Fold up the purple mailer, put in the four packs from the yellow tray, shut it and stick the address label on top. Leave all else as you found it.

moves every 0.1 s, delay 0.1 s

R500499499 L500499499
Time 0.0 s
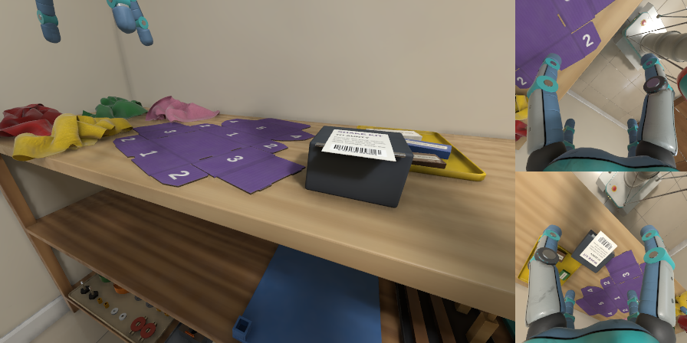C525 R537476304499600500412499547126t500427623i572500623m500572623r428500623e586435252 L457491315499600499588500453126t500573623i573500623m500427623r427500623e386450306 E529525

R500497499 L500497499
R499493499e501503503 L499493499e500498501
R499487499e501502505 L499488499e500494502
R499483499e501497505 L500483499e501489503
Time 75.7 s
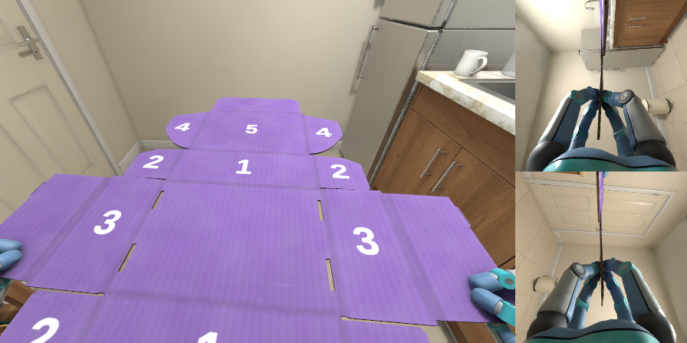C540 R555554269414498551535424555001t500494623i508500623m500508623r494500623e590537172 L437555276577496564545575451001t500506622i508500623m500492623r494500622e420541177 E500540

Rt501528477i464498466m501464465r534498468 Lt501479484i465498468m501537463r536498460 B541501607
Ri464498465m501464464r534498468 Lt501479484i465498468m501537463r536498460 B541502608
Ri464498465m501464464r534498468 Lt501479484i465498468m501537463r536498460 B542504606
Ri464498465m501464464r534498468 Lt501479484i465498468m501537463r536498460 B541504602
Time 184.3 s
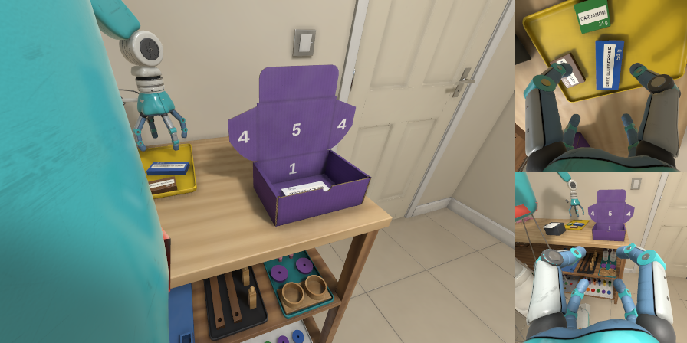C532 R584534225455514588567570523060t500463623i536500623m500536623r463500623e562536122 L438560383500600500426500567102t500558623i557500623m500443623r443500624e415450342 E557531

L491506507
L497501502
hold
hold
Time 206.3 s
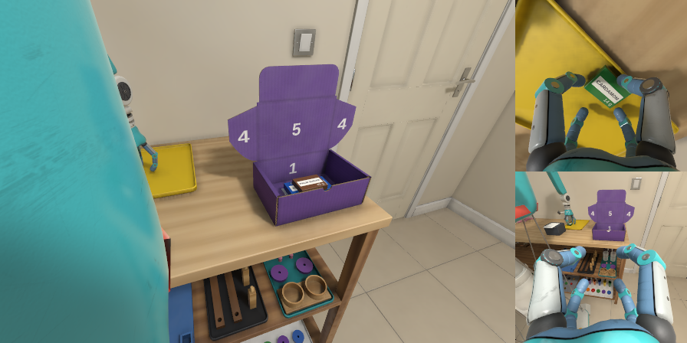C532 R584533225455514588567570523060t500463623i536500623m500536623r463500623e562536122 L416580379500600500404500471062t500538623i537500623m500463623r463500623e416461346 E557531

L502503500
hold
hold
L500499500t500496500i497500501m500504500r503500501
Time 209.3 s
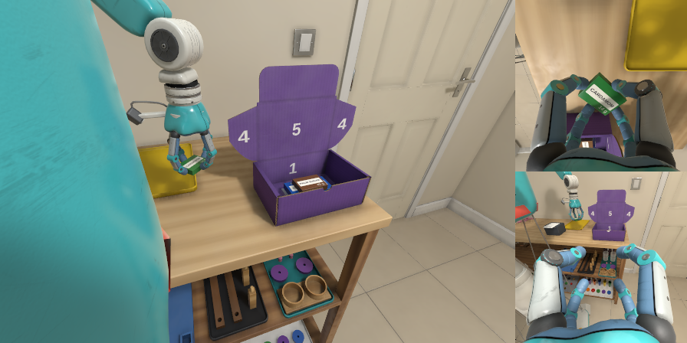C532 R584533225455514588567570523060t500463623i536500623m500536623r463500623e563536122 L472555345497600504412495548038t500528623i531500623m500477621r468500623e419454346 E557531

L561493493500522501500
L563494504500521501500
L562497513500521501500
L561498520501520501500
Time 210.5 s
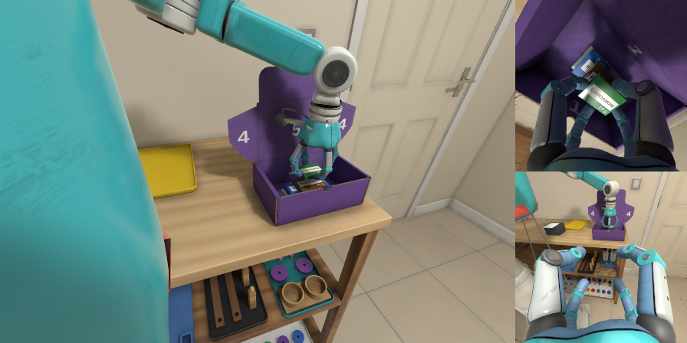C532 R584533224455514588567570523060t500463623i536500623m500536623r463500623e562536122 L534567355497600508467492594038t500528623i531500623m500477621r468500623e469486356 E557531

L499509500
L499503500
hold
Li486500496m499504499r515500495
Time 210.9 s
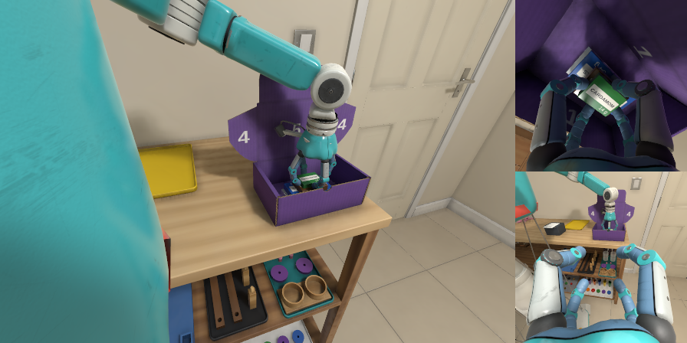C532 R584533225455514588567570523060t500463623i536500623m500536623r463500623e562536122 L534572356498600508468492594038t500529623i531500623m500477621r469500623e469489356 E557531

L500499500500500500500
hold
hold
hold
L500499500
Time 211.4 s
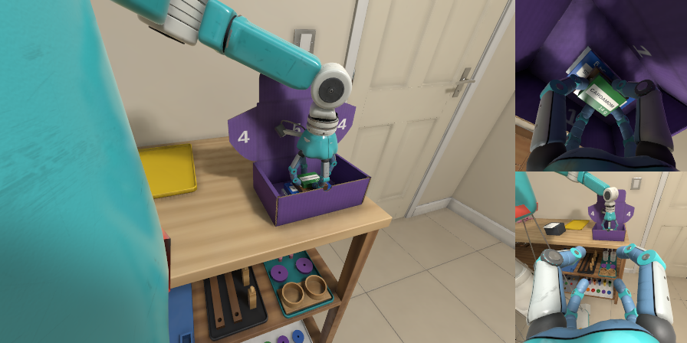C532 R584533225455514588567570523060t500463623i536500623m500536623r463500623e562536122 L534572355498600507468492594038t500529623i531500623m500477621r469500623e469488356 E557531

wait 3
Li486500496m499504499r514500496
Lt500496499i493500499m499502500r507500499
Lt500501500i500500501m500499500r500500501
Lt500502500i502500500m500498500r498500500
L499499500t500503500i503500500m500497500r497500500
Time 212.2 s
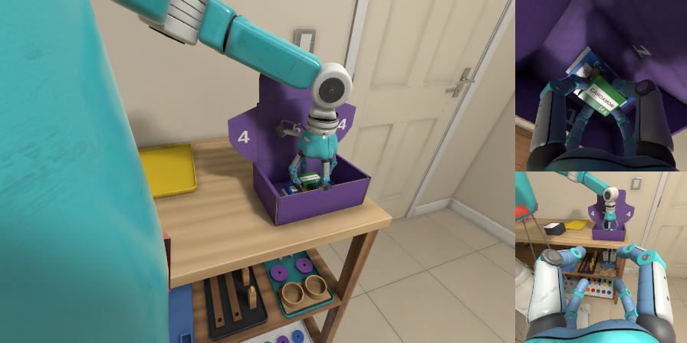C532 R584533225455514588567570523060t500463623i536500623m500536623r463500623e562536122 L534572355498600507468492594039t500529623i532500623m500477621r468500623e469488356 E557531

Lt500504500i504500500m500496500r496500500
Lt500507500i508500500m500489501r493500500
Lt500507500m500488502r492500500
Li503500500r491500500
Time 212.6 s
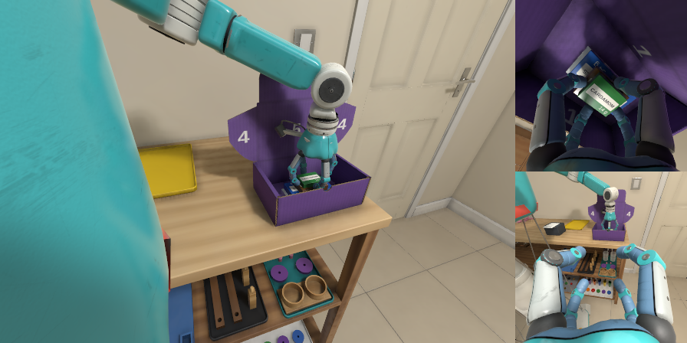C532 R584533225455514588567570523060t500463623i536500623m500536623r463500623e562536122 L534572355498600508468492594048t500534623i536500623m500472621r465500623e469488356 E557531

Lm500494501r494500500
Lm500497500r501500500
L500490498m500498500
L500477497501499501500
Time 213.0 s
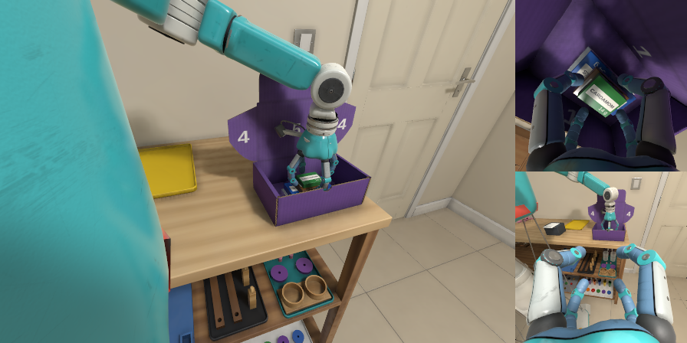C532 R584533225455514588567570523060t500463623i536500623m500536623r463500623e562536122 L534572355498600508468492594063t500539623i539500623m500463623r457500623e469488356 E557531

L500465494501498501500r502500500
L501457491500497500500
L504456484499492499500r501500500
L507460474499485499500t500499500i499500500
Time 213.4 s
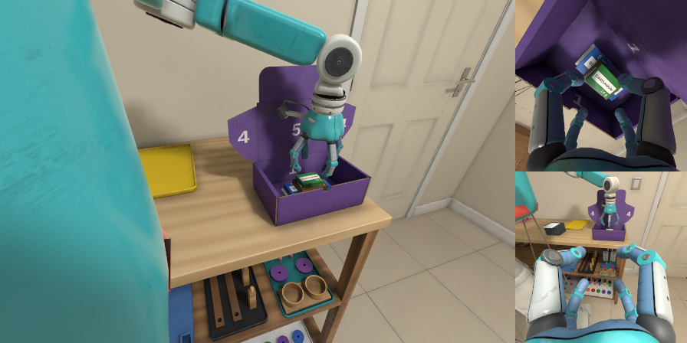C532 R584533225455514588567570523060t500463623i536500623m500536623r463500623e562536122 L534559353497600508465491593064t500539623i539500623m500462623r460500623e468482357 E557531

L509467468498479499500r501500500
L510474465498476498500m500501500
L509477464498475498500t500497499i496500499m500505499r505500499
L509478465498475498500t500499500i499500500m500501500r501500500e516493497
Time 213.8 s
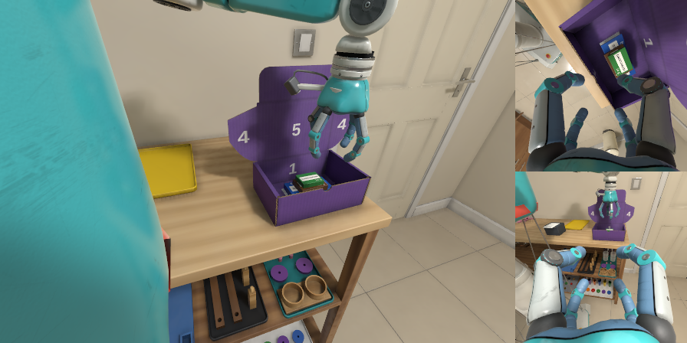C532 R584533225455514588567570523060t500463623i536500623m500536623r463500623e562536122 L538544340497600505439494579063t500538623i538500623m500462623r461500623e471477357 E557531

L510478465498474499500t500497500i496500500m500504500r504500500
L510478464498474499500t500500501i500500501m500499500r500500501
L509480466498476498500m500499500
L508481470499478498500t500501500i501500500r499500500
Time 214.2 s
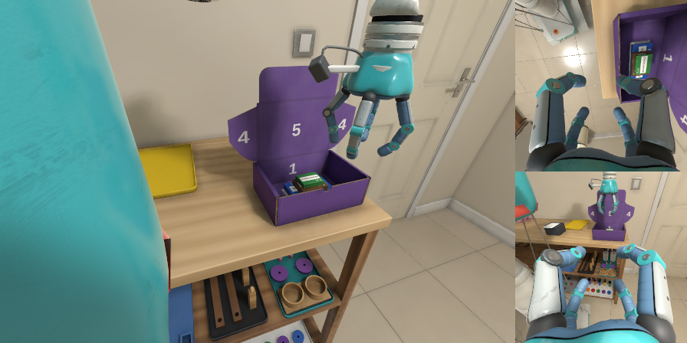C532 R584534225455514588567570523060t500463623i536500623m500536623r463500623e562536122 L543535324498600502414497550058t500536623i536500623m500465623r464500623e479475355 E557531

L507483474499481499500
L505487479499485499500
L503492487499491499500
L501496495
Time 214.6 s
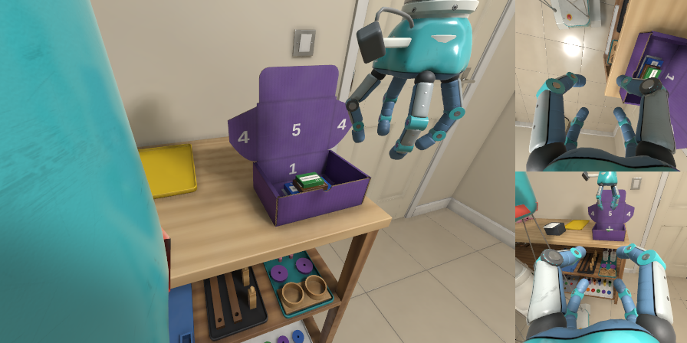C532 R584534225455514588567570523060t500463623i536500623m500536623r463500623e562536122 L546528313500600500403500524060t500537623i537500623m500463623r463500623e486473353 E557531

hold
L499499500500500500500
hold
B503500497
B512500491
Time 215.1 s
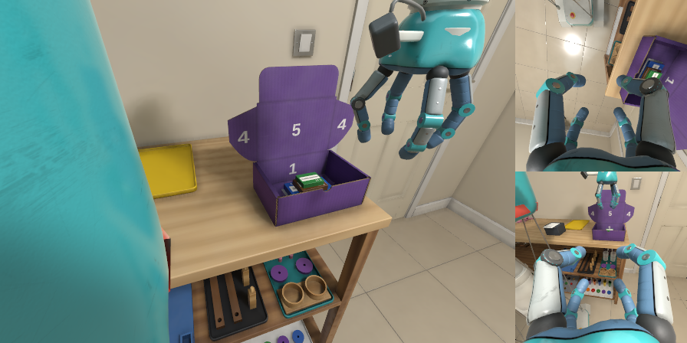C532 R584534225455514588567570523060t500463623i536500623m500536623r463500623e562536122 L546527312500600500402500521060t500537623i537500623m500463623r463500623e487473353 E557531

L501499500 B523500480
B533499470
B543499461
B551498456
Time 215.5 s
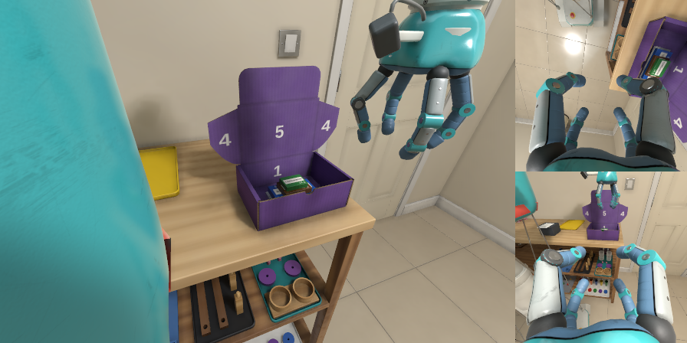C532 R584533225456514588568570523060t500463623i536500623m500536623r463500623e563536122 L547527312500600500402500521060t500537623i537500623m500463623r463500623e487473353 E557531

R500499500 L501499500 B558497452
B562496450
B564495449
B564494452
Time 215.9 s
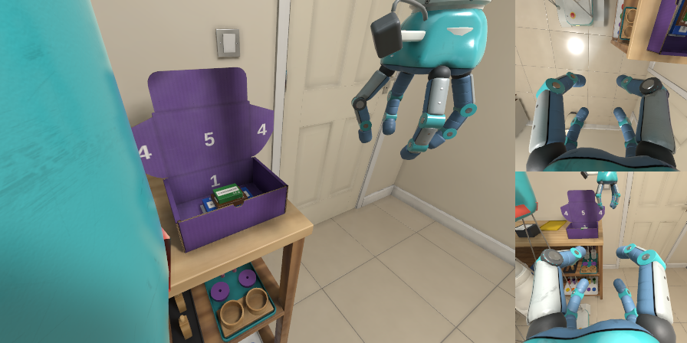C532 R584534224455514588567570523060t500463623i536500623m500536623r463500623e562536122 L547527311500600500402500521060t500537623i537500623m500463623r463500623e487473353 E557531

R499499499 B562493461
B556493470
B550492479
B542491488
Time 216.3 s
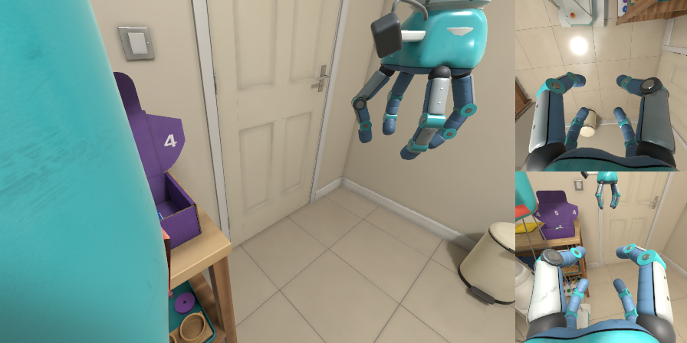C532 R584534224455514588567570523060t500463623i536500623m500536623r463500623e562536121 L547527311500600500402500521060t500537623i537500623m500463623r463500623e487473352 E557531

R498498500 L497498500 B532490497
B522490506
B511489515
B503489520
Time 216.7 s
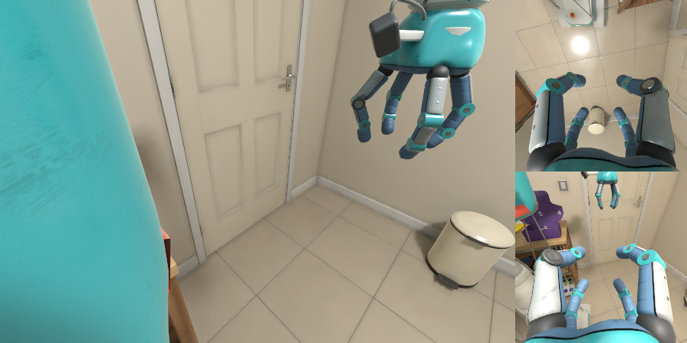C532 R584534225455514588567570523060t500463623i536500623m500536623r463500623e562536121 L546527312500600500402500521060t500537623i537500623m500463623r463500623e486473352 E557531

L497498498 B501490515
B501491512
B501491519
L499499500 B502492525
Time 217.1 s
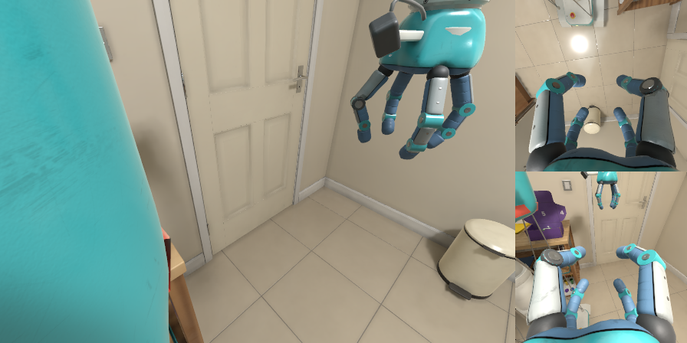C532 R584534225455514588567570523060t500463623i536500623m500536623r463500623e562536122 L546527311500600500402500521060t500537623i537500623m500463623r463500623e487473353 E557531

B502492530
B502493537
B503494542
L500499501 B503495547
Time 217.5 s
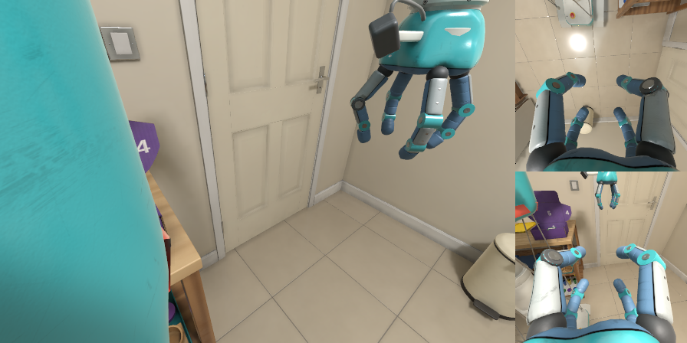C532 R584534225455514588567570523060t500463623i536500623m500536623r463500623e563536122 L546527312500600500402500521060t500537623i537500623m500463623r463500623e487473353 E557531

R500499501 B503496554
L499499500 B503498558
B503500562
B503501567
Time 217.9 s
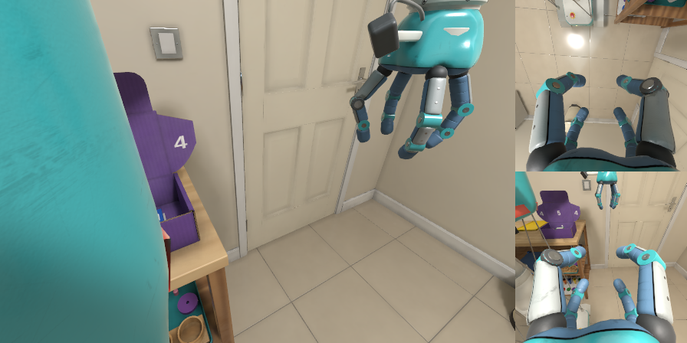C532 R584534225455514588567570523060t500463623i536500623m500536623r463500623e563536122 L546527312500600500402500521060t500537623i537500623m500463623r463500623e487473353 E557531

R500499501 B503503571
L499499500 B504505573
B504507575
B504509577
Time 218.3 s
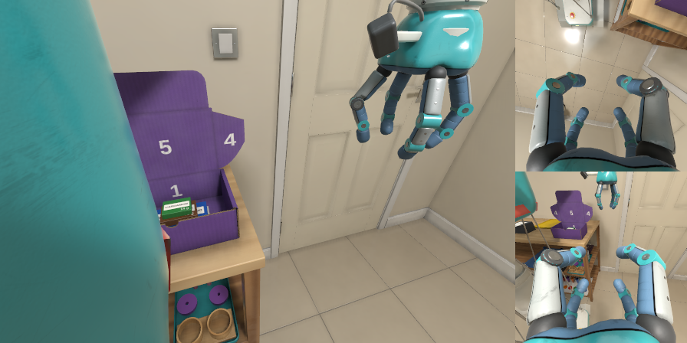C532 R584534225455514588567570523060t500463623i536500623m500536623r463500623e563536122 L546527312500600500402500521060t500537623i537500623m500463623r463500623e487473353 E557531

B503511578
B504513576
B504516574
L500499501 B504518577
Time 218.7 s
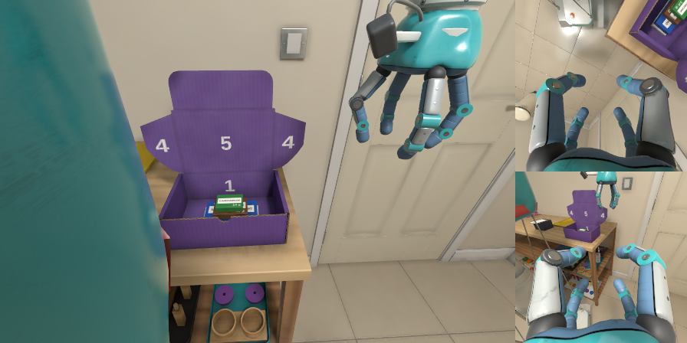C532 R584534225455514588567570523060t500463623i536500623m500536623r463500623e563536122 L546527312500600500402500521060t500537623i537500623m500463623r463500623e487473353 E557531

L499499500500499500500 B505520580
B506523578
R500499501 B507525572
B506527568
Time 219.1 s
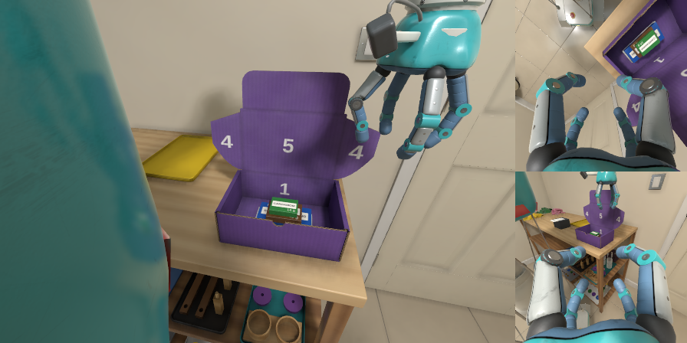C532 R584534225455514588567570523060t500463623i536500623m500536623r463500623e563536122 L546527312500600500402500520060t500537623i537500623m500463623r463500623e486473353 E557531

B505529563
L500498500 B504532560
B504534557
B504536555
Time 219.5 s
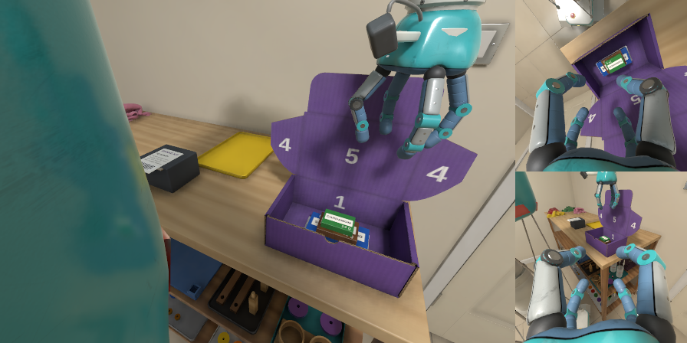C532 R584534225455514588567570523060t500463623i536500623m500536623r463500623e563536122 L546527312500600500402500520060t500537623i537500623m500463623r463500623e486473353 E557531

B504538553
B503540548
B502542544
L500499500 B501544540
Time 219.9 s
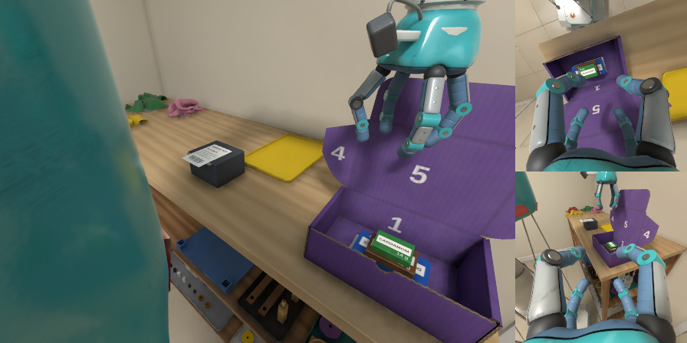C532 R584534225455514588567570523060t500463623i536500623m500536623r463500623e563536122 L546527312500600500402500520060t500537623i537500623m500463623r463500623e486473353 E557531

B500546536
B500548531
L500499500500501500500 B500550527
B499551522
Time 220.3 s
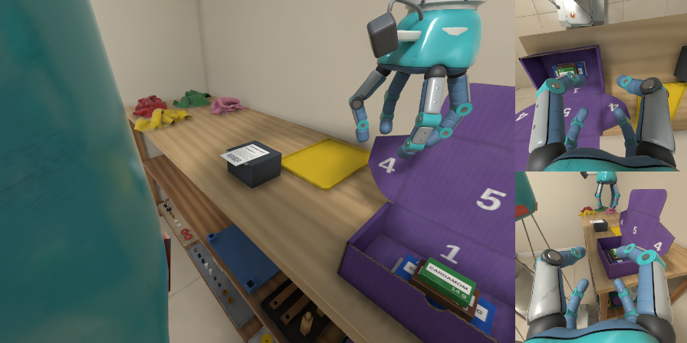C532 R584534225455514588567570523060t500463623i536500623m500536623r463500623e563536122 L546527312500600500402500520060t500537623i537500623m500463623r463500623e486473353 E557531

B498553516
R499499499 B498554513
B497555513
B497556508
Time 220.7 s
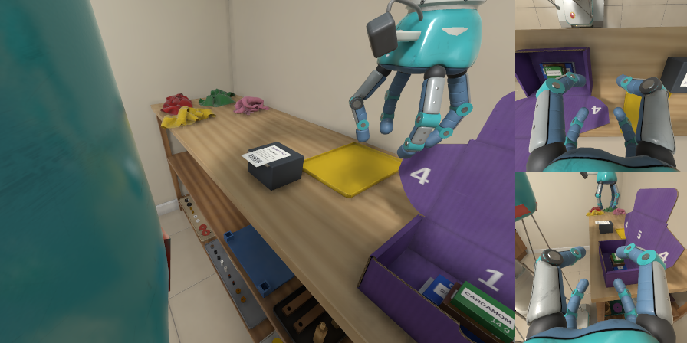C532 R584534225455514588567570523060t500463623i536500623m500536623r463500623e562536122 L546527312500600500402500521060t500537623i537500623m500463623r463500623e486473353 E557531

B497556512
B497556515
hold
hold
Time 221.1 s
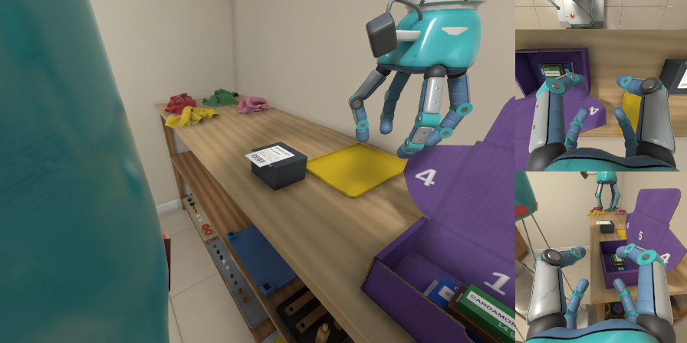C532 R584534225455514588567570523060t500463623i536500623m500536623r463500623e562536122 L546527312500600500402500521060t500537623i537500623m500463623r463500623e486473353 E557531

hold
hold
hold
L499499499
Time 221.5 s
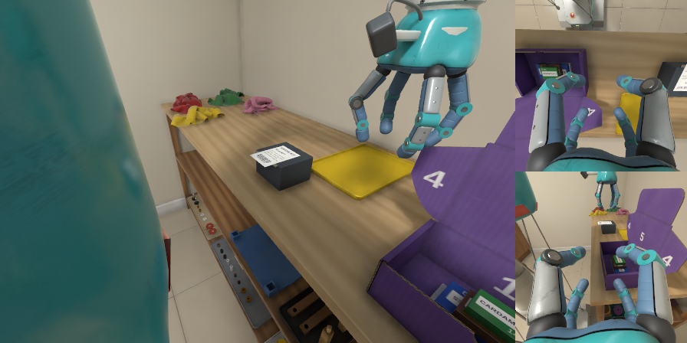C532 R584534225455514588567570523060t500463623i536500623m500536623r463500623e562536122 L546527312500600500402500521060t500537623i537500623m500463623r463500623e486473353 E557531

hold
hold
hold
hold
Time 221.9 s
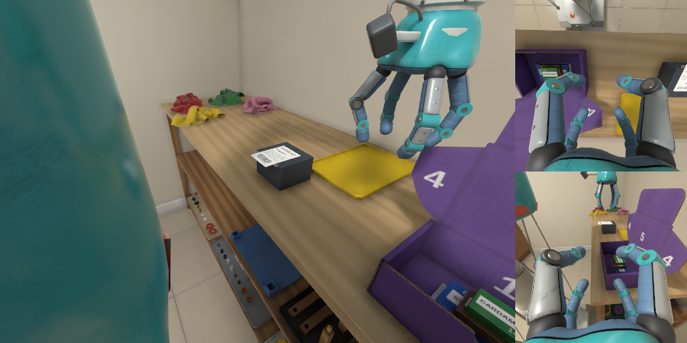C532 R584534225455514588567570523060t500463623i536500623m500536623r463500623e562536122 L546527312500600500402500521060t500537623i537500623m500463623r463500623e486473353 E557531

B500500500 E495501
E476502
E446504
R500499498 L500499498 E413506
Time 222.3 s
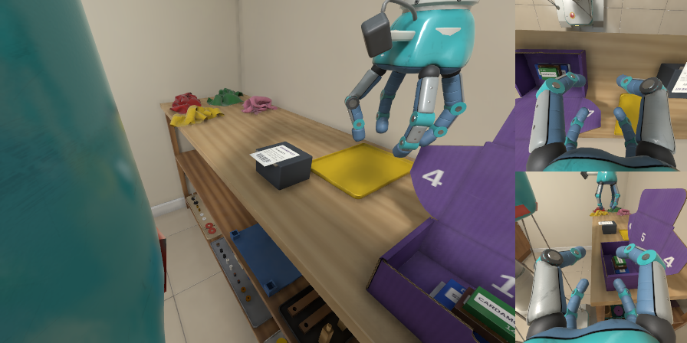C532 R584533228453514587567570525060t500463623i536500623m500536623r463500623e565536124 L544527313500600500402500518060t500537623i537500623m500463623r463500623e482473352 E556532

R500499498 L502499499 E385508
R500499498500501500500 E368509
E364509
R499498499 E375509
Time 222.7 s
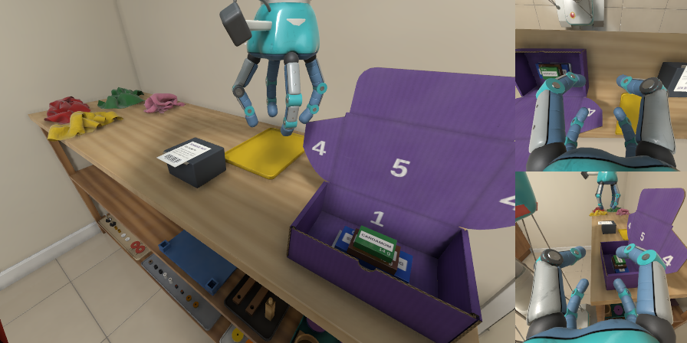C534 R576533262420514559550570551060t500463623i536500623m500536623r463500623e603535160 L503527322500600500403500474060t500537623i537500623m500463623r463500623e431472331 E530533

R499498500500499500500 L499498499 E399507
R499499501 L499499500 E433505
L499499499
R499499499
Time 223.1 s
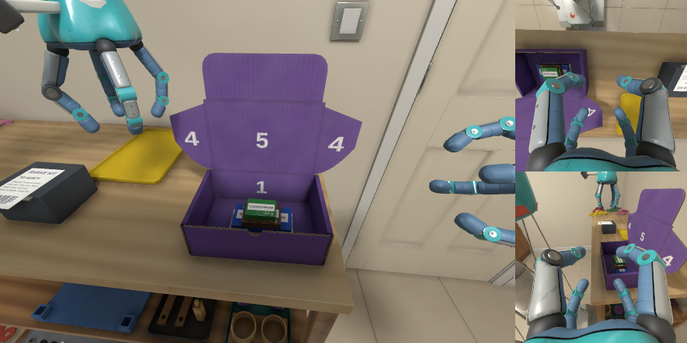C536 R551532292402514515521570568060t500463623i536500623m500536623r463500623e622534214 L459526312500600500426500433060t500537623i537500623m500463623r463500623e391472287 E503535

hold
hold
hold
hold
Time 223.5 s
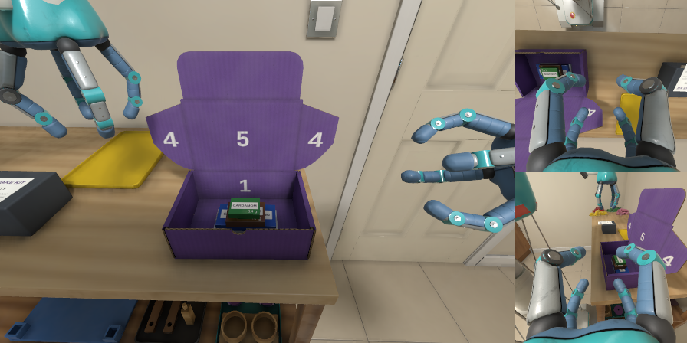C536 R548532294402514510517570569060t500463623i536500623m500536623r463500623e623534221 L454526309500600500430500429060t500537623i537500623m500463623r463500623e388472281 E500536

R499496502t500501500i499500500m500499500r501500500 L499498500500498499500t500499500i499500500r501500500
R494486519t500503499i496500499m500496499r504500499 L497493503501489491500t500497499i496500499m500504499r505500499
R488476538500501500500t500509498i487500497m500488497r512500497 L494489507501480483500t500493499i490500498m500509499r510500498
R484473547t500503499i496500499m500496499r504500499 L492489511499476480500t500499500i498500500m500502500r503500500
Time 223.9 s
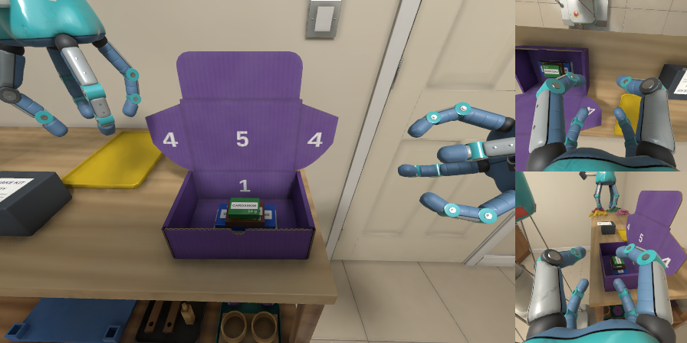C536 R547530298401514510517570569058t500464623i535500623m500536623r464500623e622534225 L454525310506600501435504424059t500536623i536500623m500464623r464500623e385472279 E500536

R484475549499501500500t500511497i485500496m500485496r515500496 L494490512497476479500t500496500i494500499m500506499r506500499
R486479550499502500500t500500501i502500502m500502502r499500502 L497490512496476478500t500502501i503500501m500497501r497500501
R486482551t500504499i493500499m500494499r506500499 L497491512494477478500t500500501i502500501m500499501
R484487553t500498502i504500502m500504502r496500502 L497493513492478478500r497500501
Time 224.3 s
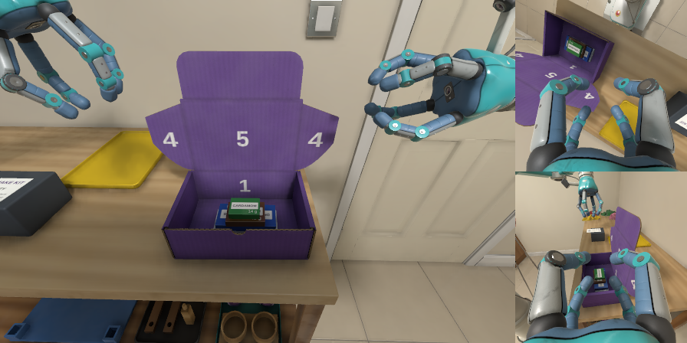C536 R540519320402514512518571568038t500473621i524500621m500525621r475500620e617530247 L452520315536593505471516406049t500532623i530500622m500469622r470500622e375474269 E500536

R485492550500501500500t500505499i492500498m500492498r508500498 L498494514490479478500t500499500i499500500m500501500r501500500
R491496530t500499502i504500502m500503502r497500502 L499495515489480478500i499500500m500501500r501500500
R498498508t500499501 L501495514488481477500
L502496513486482477500t500499500m500501500
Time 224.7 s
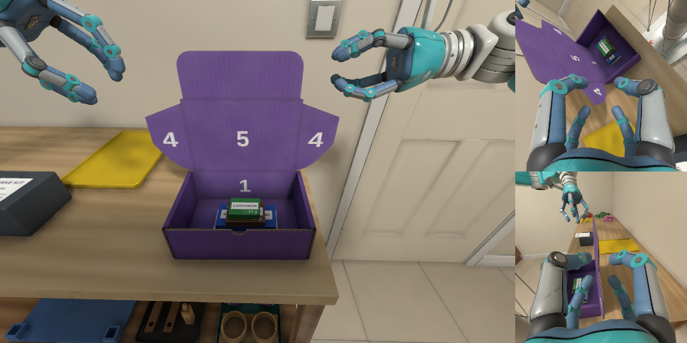C536 R534515339402514512518572567036t500474622i523500621m500523621r477500621e607524265 L452518322563577509507505400051t500532623i532500623m500468623r468500623e371480263 E500536

R501499498500501500500 L502497514484484477500
L502498515483486477500t500496499i494500499m500506499r506500499e503520498
Rr499500500 L502499515482487477500t500498500i498500500m500502500r502500500
L503499514482489477500t500496499i495500499m500505499r505500499
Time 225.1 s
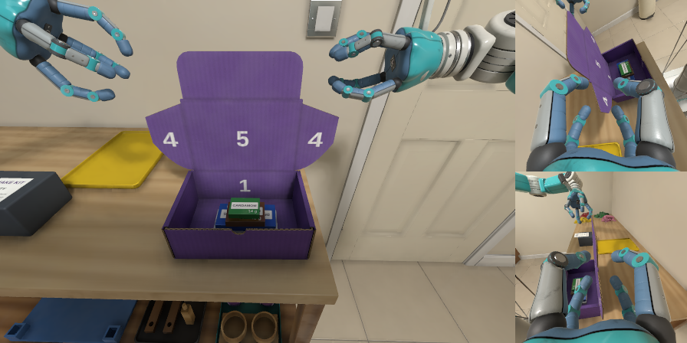C536 R534515340402514513519572567043t500472623i528500623m500528623r472500623e607524265 L453516329584554511529475408049t500531623i531500623m500469623r469500623e371489261 E500536

L503499514481490476500t500499500i500500501m500500501r500500501
L503500515480492476500t500497499i496500499m500504499r505500499
L504500514481494478500t500500501i501500501m500499501r499500501e519531503
L503500508488497487500r499500500e514522501
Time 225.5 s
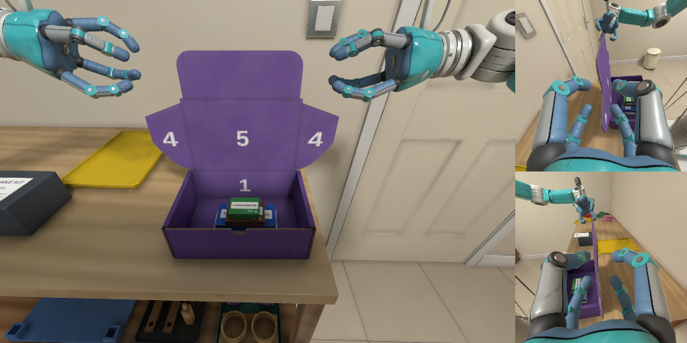C536 R534515339402514513519572567043t500472623i528500623m500528623r471500623e608524265 L455515336596524514526439425043t500528623i528500623m500472623r472500623e376500262 E500536

hold
L500498498500500499500i501500500m500499500
hold
hold
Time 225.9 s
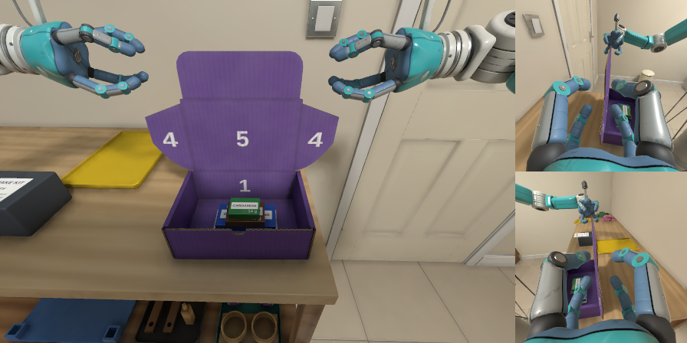C536 R534515339402514513519572567043t500472623i528500623m500528623r471500623e607524265 L455516338598514514520428433043t500528623i528500623m500472623r471500623e379506262 E500536

R485498498502500499500 L517499498502500501500
R470498497504500499500 L532498497504500501500
R469498498 L533498498503500501500
R474499499i499500500m500499500r501500500 L527499499t500498500i498500500m500502500r503500500
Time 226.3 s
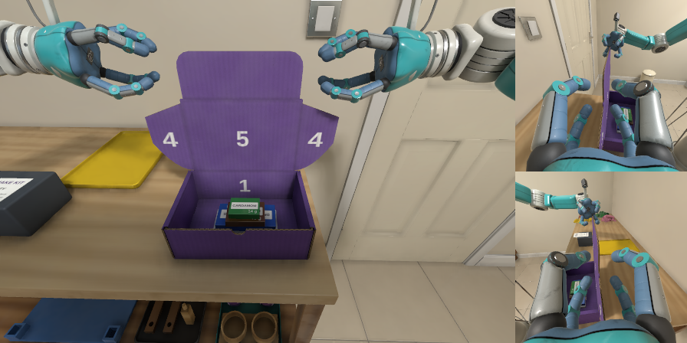C536 R528515339402514513519569569043t500472623i528500623m500528623r471500623e605525266 L462515338598514515520430431044t500528623i529500623m500471623r471500623e381508264 E500536

R479499499t500505498i492500497m500492497r508500497 L521499499t500494498i493500498m500507498r507500498
R484498499t500503500i496500500m500496500r504500500 L516499498t500496500i497500500m500503500r503500500
R489498499t500505499i492500498m500492498r508500498 L510498499t500494498i493500498m500507498r506500498
R493498499t500514494i480500491m500480491r519500491 L507498499t500487494i481500492m500518492r518500492
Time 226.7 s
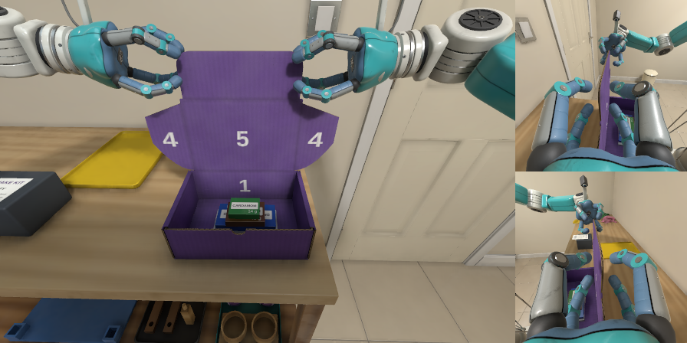C536 R518516339402514513519569570036t500475622i524500622m500524622r476500622e600526268 L472516338598514515521431431035t500524623i525500622m500475622r475500622e385509266 E500536

Rt500502499i496500499m500497499r503500499 Lt500497499i496500499m500504499r503500499
Rt500510496i486500494m500487494r513500494 Lt500492498i489500496m500511496r511500496
Rt500496504i506500505m500506505r494500505 Lt500504504i505500505m500495505r494500505
Rt500498503i503500504m500503504r497500504 Lt500501503i503500504m500498504r497500504
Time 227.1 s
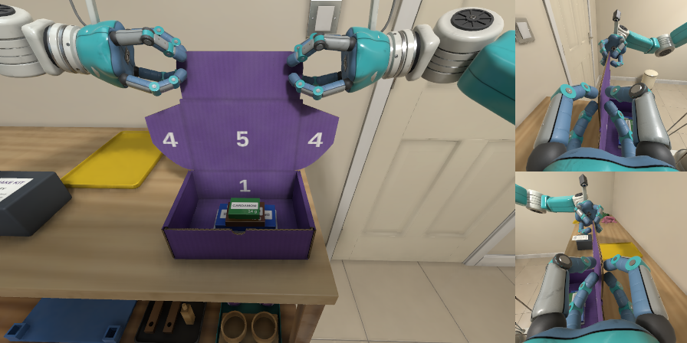C536 R516515339402514513519569570019t500482620i514500619m500514619r485500619e599526268 L474515338598514515521431431019t500517620i515500619m500485619r484500619e386509267 E500536

Rt500498504i504500505m500504505r495500505 Lt500500503i502500504m500497504r497500504
Rt500502501i499500502m500499502r500500502 L500499499t500497501i498500501m500502501r502500501
Rt500504501i496500501m500497501r503500501 Lt500495500i495500500m500505500r504500500
Rt500505500i495500500m500495500r504500500 Lt500494500i495500500m500505500r505500500
